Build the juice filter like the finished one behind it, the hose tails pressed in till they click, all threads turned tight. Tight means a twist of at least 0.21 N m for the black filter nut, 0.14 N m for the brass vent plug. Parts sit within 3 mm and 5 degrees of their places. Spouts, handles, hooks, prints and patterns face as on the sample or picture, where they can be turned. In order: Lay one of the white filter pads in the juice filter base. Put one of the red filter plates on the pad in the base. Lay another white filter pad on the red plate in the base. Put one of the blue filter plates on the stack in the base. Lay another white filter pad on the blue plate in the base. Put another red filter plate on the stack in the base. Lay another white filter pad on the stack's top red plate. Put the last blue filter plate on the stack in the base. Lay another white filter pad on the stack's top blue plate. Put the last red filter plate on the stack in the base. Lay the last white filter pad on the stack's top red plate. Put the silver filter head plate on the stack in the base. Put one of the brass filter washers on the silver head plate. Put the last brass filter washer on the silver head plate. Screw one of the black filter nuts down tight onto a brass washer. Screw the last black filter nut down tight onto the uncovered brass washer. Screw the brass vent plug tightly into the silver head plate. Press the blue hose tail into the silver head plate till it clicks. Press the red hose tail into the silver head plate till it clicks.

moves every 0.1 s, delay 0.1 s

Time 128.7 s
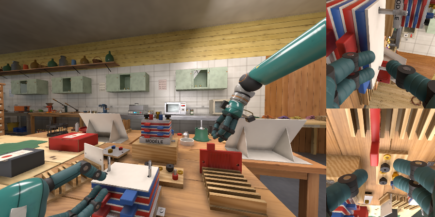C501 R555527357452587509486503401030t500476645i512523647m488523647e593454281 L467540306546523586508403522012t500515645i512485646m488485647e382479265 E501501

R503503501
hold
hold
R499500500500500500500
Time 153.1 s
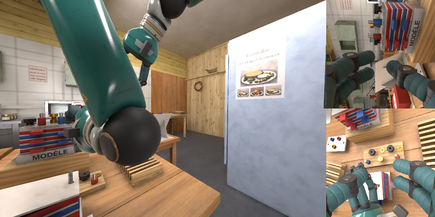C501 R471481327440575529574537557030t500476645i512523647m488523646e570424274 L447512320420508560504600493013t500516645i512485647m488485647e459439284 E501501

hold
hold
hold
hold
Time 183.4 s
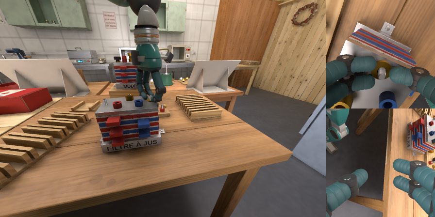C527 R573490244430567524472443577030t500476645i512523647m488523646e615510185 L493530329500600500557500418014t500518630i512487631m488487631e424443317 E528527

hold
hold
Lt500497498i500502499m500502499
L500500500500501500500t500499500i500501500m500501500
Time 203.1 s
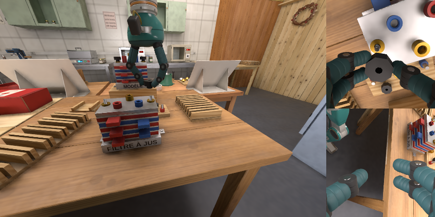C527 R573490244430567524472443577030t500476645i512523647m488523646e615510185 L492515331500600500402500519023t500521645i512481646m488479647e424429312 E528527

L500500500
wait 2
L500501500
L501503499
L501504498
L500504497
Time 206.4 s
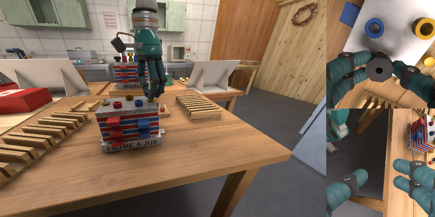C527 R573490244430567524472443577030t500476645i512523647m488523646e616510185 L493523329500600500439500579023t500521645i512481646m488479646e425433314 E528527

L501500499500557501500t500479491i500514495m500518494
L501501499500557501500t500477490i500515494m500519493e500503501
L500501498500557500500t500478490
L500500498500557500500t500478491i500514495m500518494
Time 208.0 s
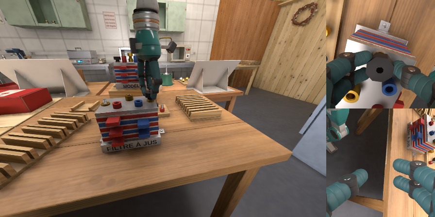C527 R573490244430567524472443577030t500476645i512523647m488523646e615510185 L493523328500600500536500407023t500521645i512482646m488480646e422441316 E528527

L496501500500557500500
L497501500500557501500
L497501501501557501500e499504501
L497501501500556500500
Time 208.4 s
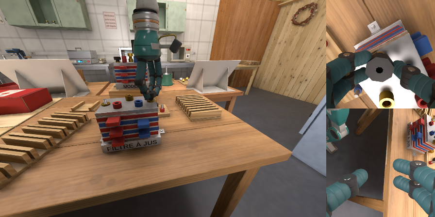C526 R573490244430567524472443577030t500476645i512523647m488523646e615510185 L493523328500600500455500411023t500521645i512482646m488480646e421443316 E528527

L497500501500551500500
L498501502500542501500t500486494i500509497m500512496e500500500
L498501502501525501500t500495499i500503499m500504499
L498500501500507500500t500501500i500499500m500499500
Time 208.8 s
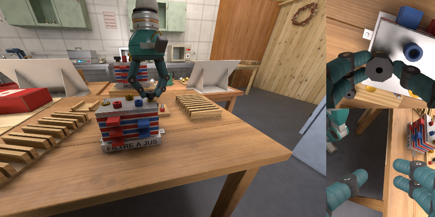C526 R573490244430567524472443577030t500476645i512523647m488523646e615510185 L493523328500600500409500459023t500521645i512481646m488480647e421444317 E528527

L498500501500494500500t500502500i500498500m500498500
L499500501500483500500t500503500i500498500m500498500
L499499501500467500500t500504500i500497500m500497500
L499498500500452500500t500505500i500494500m500495500
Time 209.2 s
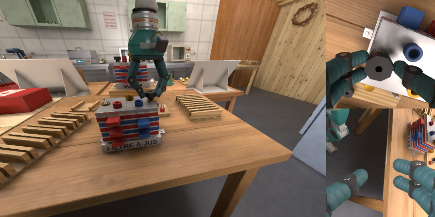C527 R573490244430567524472443577030t500476645i512523647m488523646e615510185 L493523328500600500416500446029t500524645i512478647m488476647e421444316 E528527

L499499500500446500500i500493500m500496500e502495499
L500500500500445500500i500496500
L501500500499445500500i500499500
L501500499499445500500e501495499
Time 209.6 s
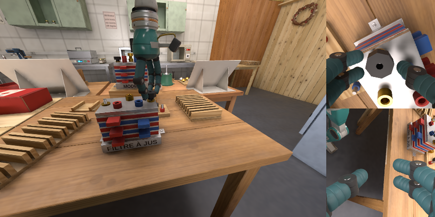C527 R573490244430567524472443577030t500476645i512523647m488523646e615510185 L493523328500600500478500402039t500528645i512472647m488472647e421442316 E528527

L500500499500445500500
L501499500500445500500
L500501500500445500500
L500500500500445500500e502495499
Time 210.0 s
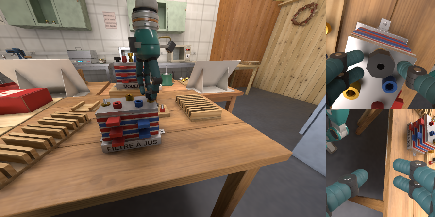C527 R573490244430567524472443577030t500476645i512523647m488523646e615510185 L493523328500600500555500417039t500528645i512472647m488472647e422441316 E528527

L500500500500444500500
L501499500500444500500
L501500500500445500500e502495499
L501500500500445500500
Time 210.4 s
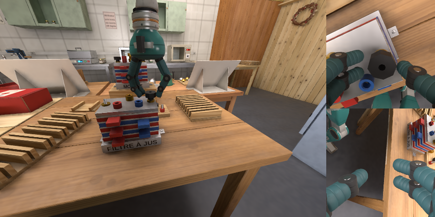C527 R573490244430567524472443577030t500476645i512523647m488523646e615510185 L493523328500600500599500483039t500528645i512472647m488472647e423440316 E528527

L500500500500445500500
L500501500500445500500
L500500500500445499500e503495499
L500500500500445499500
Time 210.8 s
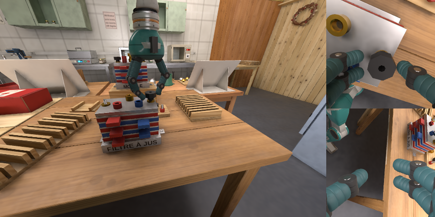C527 R573490244430567524472443577030t500476645i512523647m488523646e615510185 L493523328500600500580500560039t500528645i512472647m488472647e423438315 E528527

L500499500500445500500
L500499500499445500500e502493498
L500500501499445500500
L500501501500444500500
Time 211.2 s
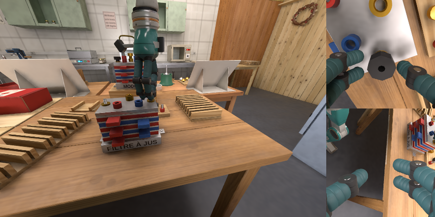C527 R573490244430567524472443577030t500476645i512523647m488523646e615510185 L493522328500600500512500599039t500528645i512472647m488472647e424435315 E528527

L500501500500445500500
L500500500500445500500e503493498
L499500500499445500500
L499500500499446500500t500496500i500505500m500505500
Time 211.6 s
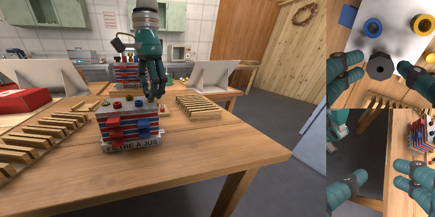C527 R573490244430567524472443577030t500476645i512523647m488523646e615510185 L493523329500600500436500577039t500528645i512472647m488472647e425433314 E528527

L500502500500454500500t500495500m500506500
L500501500500465500500i500505500m500506500
L500501500500480500500t500495500i500505500m500506500
L500500500500492500500t500495500i500505500
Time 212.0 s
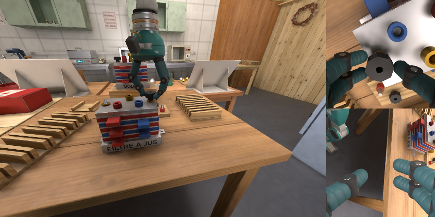C527 R573490244430567524472443577030t500476645i512523647m488523646e615510185 L493523328500600500405500531030t500524645i512477647m488477647e426432314 E528527

Lt500492497i500506498m500508497
Lt500483493i500512495m500515494
L500500500500504500500t500481491i500514494m500517493
L500500500500522500500t500483493i500512496e500499500
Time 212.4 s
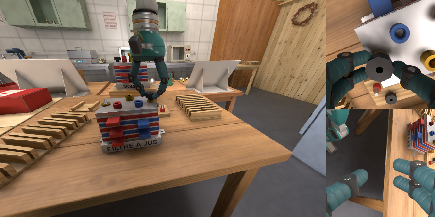C527 R573490244430567524472443577030t500476645i512523647m488523646e615510185 L493523328500600500403500524023t500521645i512481646m488479647e426432314 E528527

L500500500500542500500t500480492i500514495m500518494
L500499500500553500500t500479491i500515495m500519493
L500499500500556500500t500478491
L500500499501557500500t500477490i500516494m500521493e498504501
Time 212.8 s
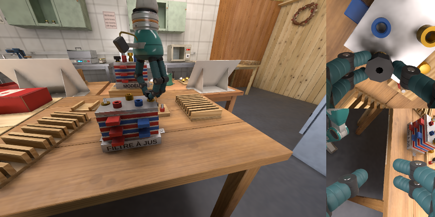C527 R573490244430567524472443577030t500476645i512523647m488523646e616510185 L493523329500600500434500576023t500520645i512481646m488479646e426433314 E528527

L500499499501557500500
L500499499500557500500t500476489i500517494m500521492
L500500499500557500500t500475488m500522491
L500500499500557500500t500475489m500521492e499504501
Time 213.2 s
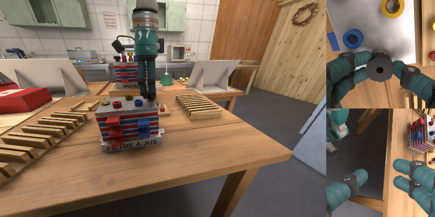C527 R573490244430567524472443577030t500476645i512523647m488523646e616510185 L493523329500600500512500599022t500521645i512482646m488480647e424435315 E528527

L500499498501557500500t500476489i500516494m500520492
L499500498501557500500
L499500498500557500500t500477490i500515495m500519493e499504501
L499499498500556501500
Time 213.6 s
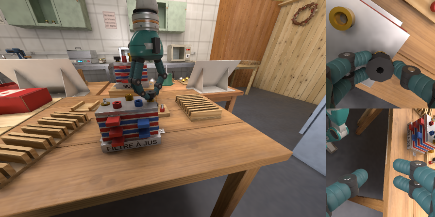C527 R573490244430567524472443577030t500476645i512523647m488523646e615510185 L493523329501600500582499558022t500521645i512482646m488480646e423438315 E528527

L499499498500557501500
L498500498500557500500e497503500
L498500498500557500500t500478490i500514494m500518493
L498500498500557500500i500514495
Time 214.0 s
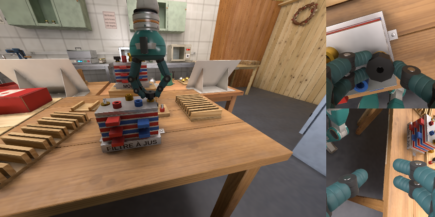C527 R573490244430567524472443577030t500476645i512523647m488523646e615510185 L493523328500600500598500478023t500521645i512482646m488480646e423439316 E528527

L498500499500557500500t500478491
L497500499500556500500e497502500
L497500499500557500500
L497500499500557501500
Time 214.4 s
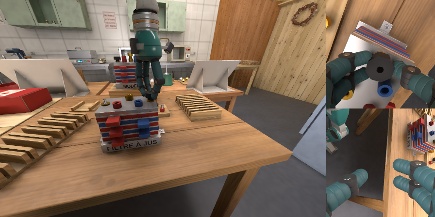C527 R573490244430567524472443577030t500476645i512523647m488523646e615510185 L493523328500600500550500413023t500521645i512482646m488480646e422441316 E528527

L497500500500556501500
L497500500500557500500e498502500
L497500500500557500500
L497500500500557500500
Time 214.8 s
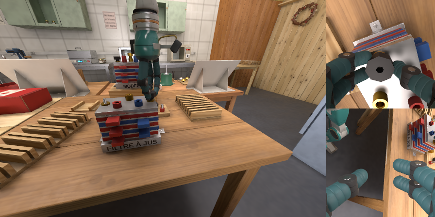C527 R573490244430567524472443577030t500476645i512523647m488523646e615510185 L493523328500600500469500405023t500521645i512482646m488480646e422442316 E528527

L498500501500556501500e499502500
L498500501501551501500t500480492i500514495m500518494
L498499501501542500500t500485494i500510496m500513496
L498500501500525500500t500495498i500504499m500505499
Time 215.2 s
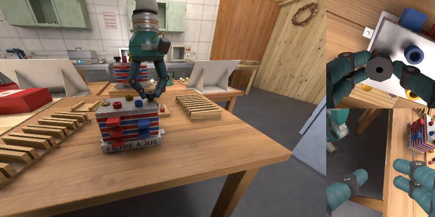C527 R573490244430567524472443577030t500476645i512523647m488523646e615510185 L493524328500600500411500454023t500521645i512481646m488479647e421444317 E528527

L499500501500507501500t500501500i500499500m500499500
L499499501500493501500t500502500i500498500m500498500
L499498501500483500500t500503500i500497500m500497500
L499498501500467500500t500504500i500497500m500497500e500495499
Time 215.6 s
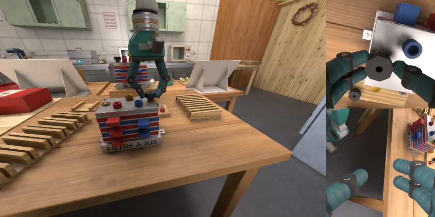C527 R573490244430567524472443577030t500476645i512523647m488523646e615510185 L493523328500600500408500460028t500523645i512478647m488477647e421445317 E528527

L499499500500452500500t500505500i500494499m500496499
L500499500500445500500i500494499
L500499499500445500500i500496500e501496499
L500500499500444500500i500499500m500499500
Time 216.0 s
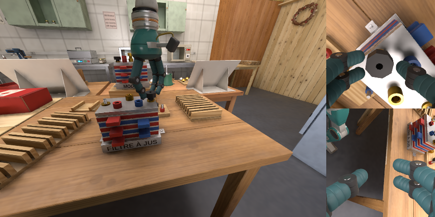C527 R573490244430567524472443577030t500476645i512523647m488523646e615510185 L493522328500600500455500411037t500528645i512472646m488473646e421443316 E528527

L500500499500445499500
L500501500500445499500i500501500e501495499
L500500500500444500500
L501499500499444500500
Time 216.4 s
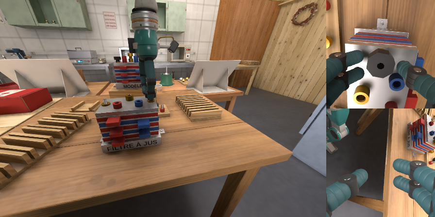C527 R573490244430567524472443577030t500476645i512523647m488523646e615510185 L493523328500600500524500403038t500528645i512472646m488473646e422441316 E528527

L501500500500444499500
L501500500500444500500e502494499
L500500500500445500500
L501500500500445500500
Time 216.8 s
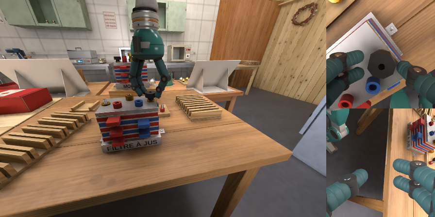C527 R573490244430567524472443577030t500476645i512523647m488523646e615510185 L493523328500600500587500451038t500528645i512473646m488473646e422440316 E528527

L500500500500444500500
L500500500500444500500e503495499
L500500500500444500500
L501500500500445500500
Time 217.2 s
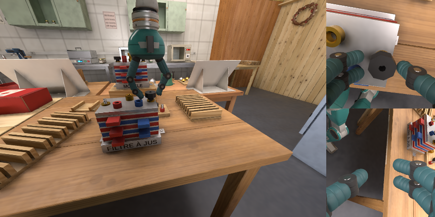C527 R573490244430567524472443577030t500476645i512523647m488523646e615510185 L493523328500600500595500530038t500528645i512473646m488473646e423438315 E528527

L500500500499445500500e503495499
L500500501500444499500
L500500501500444500500
L500500500500444500500e501493498
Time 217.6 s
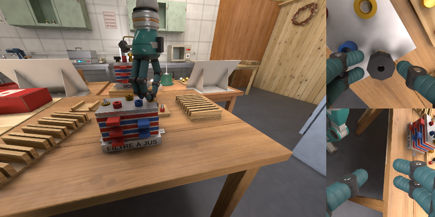C527 R573490244430567524472443577030t500476645i512523647m488523646e615510185 L493523329500600500533500594038t500528645i512473646m488473646e424436315 E528527

L499500500500445500500
L500499500500445500500
L500500500499444500500
L500500500500444500500e503493498
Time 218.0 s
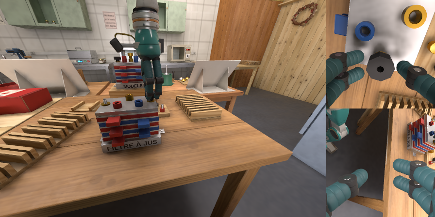C527 R573490244430567524472443577030t500476645i512523647m488523646e615510185 L493523328500600500454500589038t500528645i512473646m488473646e425434314 E528527

L500501500500446500500t500497500i500503500m500504500
L500501500500454500500t500496500i500509500
L500502500500464500500i500504500m500505500
L500501500500479500500t500496500i500504500m500505500
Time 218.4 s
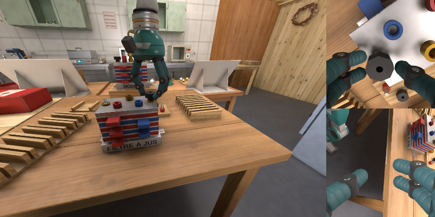C527 R573490244430567524472443577030t500476645i512523647m488523646e615510185 L493523329500600500407500536031t500525645i512477646m488476646e426432314 E528527

Lt500496500i500500501m500504500
Li500499500m500504500
Lt500495499i500505499m500505499
L499500500500504500500t500481492i500516494m500516494
